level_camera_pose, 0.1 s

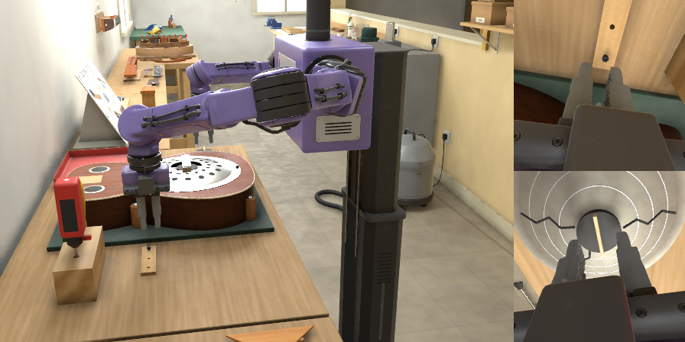R -182 485 1742, 0 100 -1, -99 0 -17, 36. L -237 485 1095, 1 100 0, -99 1 -17, 18. Base. Camera 552, -1 32 95, 100 2 0
R455621685500600499401500483036 L441621524501600500401501483018 B500500500

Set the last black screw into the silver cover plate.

L439629523500600500401500483018
